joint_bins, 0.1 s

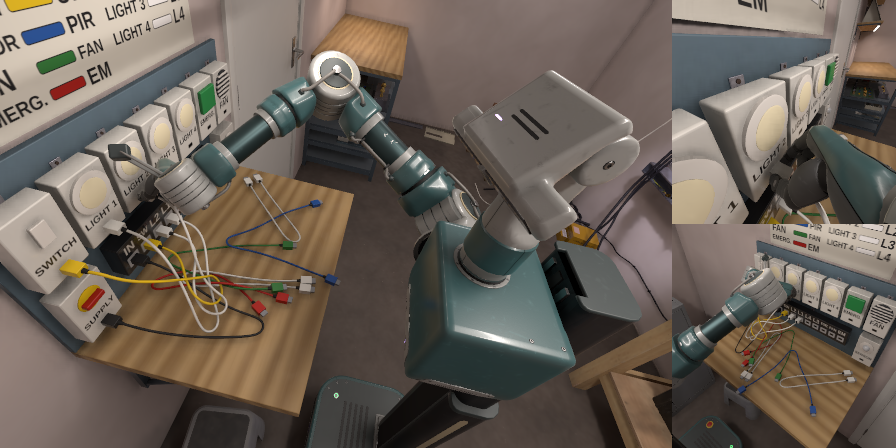R joints 120 24 -126 95 -119 83 -19, 678 -133 247, 64 7 -77, 23 -97 10, 5, tips 20 34 123, 15 64 125, 6 45 63, -10 43 56, -22 42 51. Torso joints 702. Base. Camera 253 313 738, 3 -71 -71, -97 -19 15

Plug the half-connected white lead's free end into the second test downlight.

127 126 128 125 128 128 127 0 127 128 128 128 128 128 128 128 128 128 128 128 128 128 128 128 128 128 128
